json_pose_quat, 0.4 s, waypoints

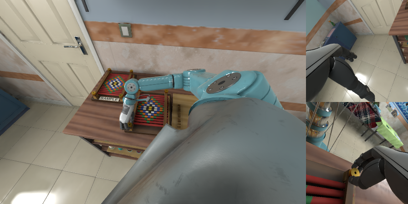R 367 -193 876, 0 -1 -100, -19 98 -1, 19, tips 15 32 124, 24 65 125, 5 65 124. L 367 336 1105, 0 0 -100, -100 0 0, 96, tips 15 12 123, 21 -106 124, 4 -106 125. Base. Head -52 51. Camera 96 -59 1415, 39 -49 -78, -78 -62 0
{"right": {"position": [0.367, -0.193, 0.876], "rotation": [0.002, 0.097, -0.995, 0.004], "gripper": 0.019, "thumb": [0.015, 0.032, 0.124], "index": [0.024, 0.065, 0.125], "middle": [0.005, 0.065, 0.124]}, "left": {"position": [0.367, 0.336, 1.105], "rotation": [0.000, 0.707, -0.707, 0.000], "gripper": 0.096, "thumb": [0.015, 0.012, 0.123], "index": [0.021, -0.106, 0.124], "middle": [0.004, -0.106, 0.125]}, "base": [0.000, 0.000, 0.000], "head": [-0.900, 0.895]}

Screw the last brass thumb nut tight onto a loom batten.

{"right": {"position": [0.365, -0.192, 0.876], "rotation": [0.001, -0.331, -0.944, 0.001], "gripper": 0.004, "thumb": [0.017, 0.048, 0.118], "index": [0.022, 0.056, 0.122], "middle": [0.006, 0.057, 0.122]}, "head": [-0.898, 0.895]}
